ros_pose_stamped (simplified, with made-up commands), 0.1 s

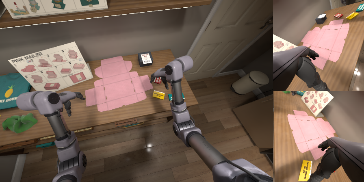R 520 -266 1035, -19 -7 -98, 80 56 -20, 96, tips 15 -12 123, 26 105 124, 5 106 125, -16 106 122, -40 102 103. L 521 266 1035, -19 7 -98, -81 56 20, 96, tips 15 12 123, 26 -105 124, 5 -106 125, -16 -106 122, -40 -102 103. Base. Head -17 62. Camera 221 -18 1622, 44 -13 -89, -29 -96 0
right_pose: {position: {x: 0.5204, y: -0.2660, z: 1.0348}, orientation: {x: -0.463, y: -0.881, z: 0.076, w: 0.069}}
right_gripper: {position: 0.0960}
right_thumb: {thumb_x: 0.0150, thumb_y: -0.0121, thumb_z: 0.1231}
right_index: {index_x: 0.0259, index_y: 0.1055, index_z: 0.1244}
right_middle: {middle_x: 0.0050, middle_y: 0.1064, middle_z: 0.1253}
right_ring: {ring_x: -0.0161, ring_y: 0.1062, ring_z: 0.1217}
right_little: {little_x: -0.0397, little_y: 0.1020, little_z: 0.1032}
left_pose: {position: {x: 0.5208, y: 0.2664, z: 1.0345}, orientation: {x: 0.464, y: -0.880, z: -0.076, w: 0.069}}
left_gripper: {position: 0.0960}
left_thumb: {thumb_x: 0.0150, thumb_y: 0.0120, thumb_z: 0.1231}
left_index: {index_x: 0.0259, index_y: -0.1055, index_z: 0.1244}
left_middle: {middle_x: 0.0050, middle_y: -0.1062, middle_z: 0.1253}
left_ring: {ring_x: -0.0161, ring_y: -0.1064, ring_z: 0.1217}
left_little: {little_x: -0.0397, little_y: -0.1020, little_z: 0.1032}
base: {forward: 0.0000, left: 0.0000, turn_left: 0.000}
head: {pan: -0.290, tilt: 1.090}

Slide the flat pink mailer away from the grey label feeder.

right_pose: {position: {x: 0.5204, y: -0.2660, z: 1.0079}, orientation: {x: -0.463, y: -0.881, z: 0.076, w: 0.068}}
right_thumb: {thumb_x: 0.0150, thumb_y: -0.0120, thumb_z: 0.1231}
right_index: {index_x: 0.0259, index_y: 0.1054, index_z: 0.1244}
left_pose: {position: {x: 0.5208, y: 0.2664, z: 1.0076}, orientation: {x: 0.464, y: -0.880, z: -0.076, w: 0.069}}
base: {forward: 0.0001, left: 0.0002, turn_left: 0.000}
